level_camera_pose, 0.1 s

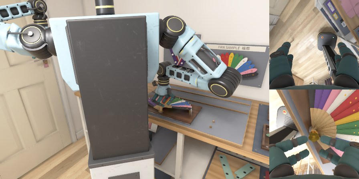R 137 471 839, 0 100 0, 83 -1 55, 24, tips 19 -20 109, 19 20 109, -19 19 109, -19 -19 108. L -449 156 874, 0 100 0, 99 0 16, 112, tips 19 66 131, 19 -66 131, -19 -66 131, -19 66 131. Base. Camera 1322, -2 40 92, 100 5 0
R534618460500600500583499555024t500500500i500500500m500500500r500500500 L388539469500600500599500516112t500500500i500500500m500500500r500500500 B500500500

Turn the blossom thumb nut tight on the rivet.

R536618462500600499528500596025m500501500r500499500
